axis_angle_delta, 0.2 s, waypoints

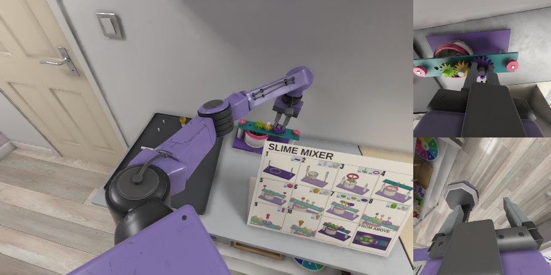R 348 -376 240, 0 0 -100, 0 -100 0, 94. L 658 384 133, 0 0 -100, 44 -90 0, 24. Base. Head 58 46. Camera 93 68 647, 37 59 -72, 85 -53 0

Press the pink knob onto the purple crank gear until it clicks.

right position: 0.0 0.0 0.0
left position: -0.1 0.0 1.3; rotation: 0.02 0.01 -1.00 0.3
base: 0.0 0.0 0.0
head: -0.1 0.0
